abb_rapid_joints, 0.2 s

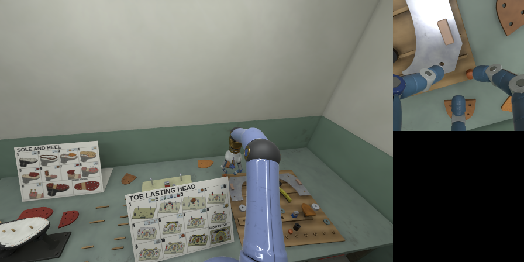R joints 22 54 11 68 -9 60 -48, 621 -162 111, -1 1 -100, 80 60 0, 39, tips 0 -28 146, 24 14 146, -24 14 147. Torso joints 585. Base. Camera 28 136 808, 82 -14 -56, -16 -99 0
MoveAbsJ [22.4,53.5,10.9,67.9,-9.4,60.1,-47.9], vmax, fine, tool0;
g_MoveTo 39.5;
Set_thumb [0.0,-28.0,146.5];
Set_index [23.9,13.7,146.2];
Set_middle [-23.9,13.8,146.6];
Set_torso [584.8];
Set_base [0.0,0.0,0.0];

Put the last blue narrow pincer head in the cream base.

MoveAbsJ [26.9,50.2,9.0,74.1,-8.1,56.8,-46.1], vmax, fine, tool0;
g_MoveTo 39.7;
Set_index [23.5,13.7,146.1];
Set_middle [-24.1,13.7,146.5];
Set_base [0.1,0.0,0.0];
